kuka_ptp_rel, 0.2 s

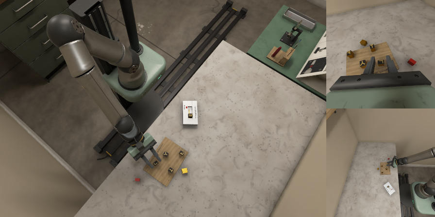R joints 108 25 67 136 -49 -13 -171, 439 -284 913, 79 -13 -60, -17 -99 0, 32. Torso joints 416. Camera 518 -323 1790, -22 27 -94, 78 62 0

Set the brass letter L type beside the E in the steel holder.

PTP_REL {A1 -3.77, A2 -0.53, A3 -4.46, A4 0.11, A5 -1.23, A6 -1.70, A7 0.70}
GRIP(31.7)
